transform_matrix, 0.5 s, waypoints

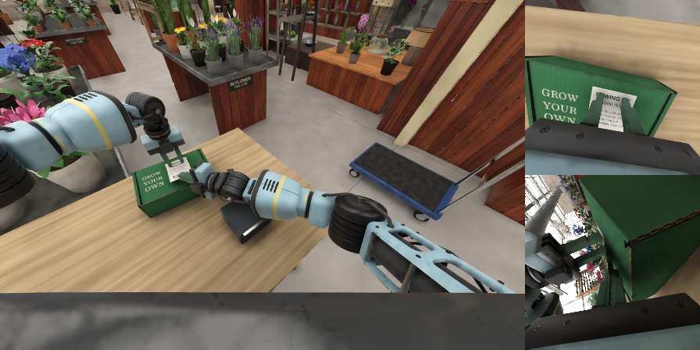R 544 264 96, 37 91 -21, -22 -13 -97, 0. L 619 317 93, 0 0 -100, 53 -85 0, 31. Base. Head 0 50. Camera 171 0 547, 64 0 -76, 0 -100 0
right matrix: 0.904 -0.218 0.368 0.544 -0.401 -0.133 0.906 0.264 -0.149 -0.967 -0.207 0.096; gripper: 0.000
left matrix: 0.848 0.529 0.002 0.619 0.529 -0.848 -0.001 0.317 0.001 0.002 -1.000 0.093; gripper: 0.031
base: 0.000 0.000 0.000
head: 0.001 0.871

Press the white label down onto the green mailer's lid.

right matrix: 0.899 -0.230 0.373 0.535 -0.409 -0.130 0.903 0.261 -0.159 -0.964 -0.211 0.101; gripper: 0.014
left matrix: 0.848 0.529 -0.005 0.619 0.529 -0.848 0.001 0.318 -0.003 -0.004 -1.000 0.084; gripper: 0.030
